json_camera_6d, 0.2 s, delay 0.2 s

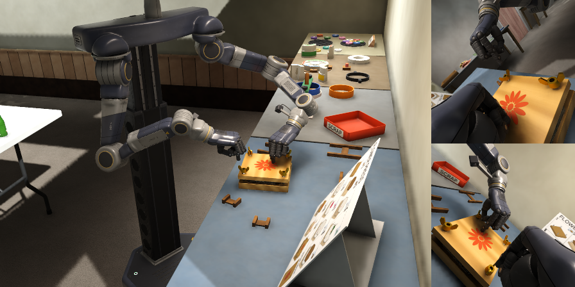R 77 50 1475, 40 81 42, 92 -38 -14, 0, tips 21 44 80, 17 47 124, 6 44 75, -10 40 66, -22 39 60. L 213 62 1546, -14 95 28, 72 -9 68, 0, tips 21 -44 80, 17 -48 124, 6 -44 74, -10 -40 67, -22 -39 60. Base. Camera 1658, -5 -90 -44
{"right": {"position": [0.077, 0.050, 1.475], "rotation": [-0.044, -0.441, 0.896, 0.916, -0.377, -0.141], "gripper": 0.000, "thumb": [0.021, 0.044, 0.080], "index": [0.017, 0.047, 0.124], "middle": [0.006, 0.044, 0.075], "ring": [-0.010, 0.040, 0.066], "little": [-0.022, 0.039, 0.060]}, "left": {"position": [0.213, 0.062, 1.546], "rotation": [-0.677, -0.294, 0.675, 0.723, -0.095, 0.684], "gripper": 0.000, "thumb": [0.021, -0.044, 0.080], "index": [0.017, -0.048, 0.124], "middle": [0.006, -0.044, 0.074], "ring": [-0.010, -0.040, 0.067], "little": [-0.022, -0.039, 0.060]}, "base": [0.000, 0.000, 0.000]}

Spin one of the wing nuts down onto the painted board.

{"right": {"position": [0.079, 0.068, 1.471], "rotation": [-0.044, -0.437, 0.898, 0.919, -0.371, -0.136], "gripper": 0.000, "thumb": [0.022, 0.045, 0.080], "index": [0.017, 0.048, 0.125], "middle": [0.006, 0.044, 0.075], "ring": [-0.010, 0.040, 0.067], "little": [-0.022, 0.039, 0.060]}, "left": {"position": [0.214, 0.071, 1.551], "rotation": [-0.675, -0.296, 0.676, 0.726, -0.103, 0.680], "gripper": 0.000, "thumb": [0.022, -0.044, 0.081], "index": [0.016, -0.050, 0.125], "middle": [0.006, -0.043, 0.075], "ring": [-0.010, -0.040, 0.066], "little": [-0.022, -0.039, 0.060]}, "base": [0.000, 0.000, 0.000]}
